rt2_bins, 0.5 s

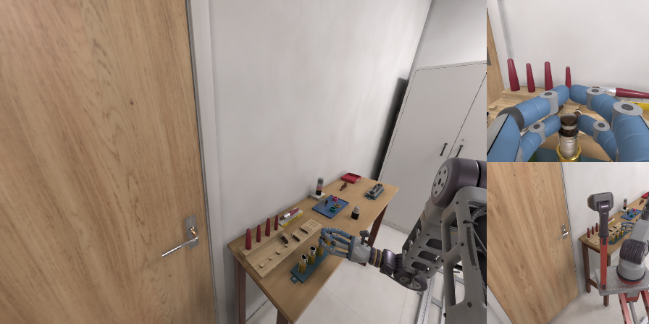R 805 -133 102, 60 80 -3, 80 -60 0, 0, tips 18 -5 146, 18 8 146, -18 16 146, -18 -15 146. Base. Camera 279 191 617, 94 1 -34, 1 -100 0

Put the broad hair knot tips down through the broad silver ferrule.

0 128 128 127 128 129 128 197 128 113 129 128 142 130 128 136 130 128 118 130 128 128 128
